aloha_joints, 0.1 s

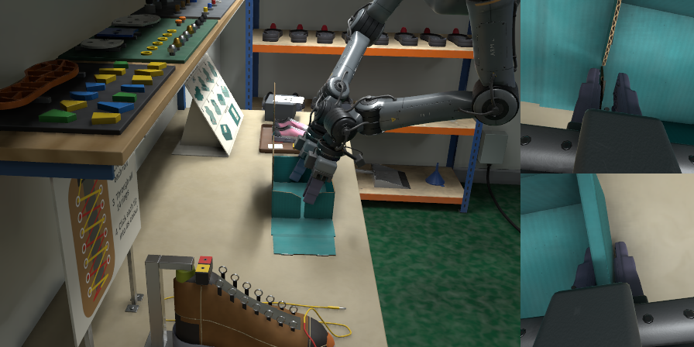R joints 31 24 -90 82 -11 -54 94, 397 -61 28, 42 5 -90, 10 -100 -1, 19. L joints -22 -7 -15 100 31 -58 -15, 348 158 68, 32 2 -95, 8 -100 0, 18. Torso joints 693. Base. Camera 330 1507 739, 10 -91 -41, -99 -12 1
[-0.378, -0.115, -0.255, 1.744, 0.535, -1.009, -0.265, 0.20, 0.548, 0.426, -1.571, 1.434, -0.191, -0.950, 1.646, 0.20, 0.693, 0.000, 0.000, 0.000]

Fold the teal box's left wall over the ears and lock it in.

[-0.380, -0.055, -0.248, 1.877, 0.609, -1.201, -0.329, 0.20, 0.556, 0.405, -1.633, 1.387, -0.103, -0.935, 1.629, 0.20, 0.692, 0.000, 0.000, 0.000]
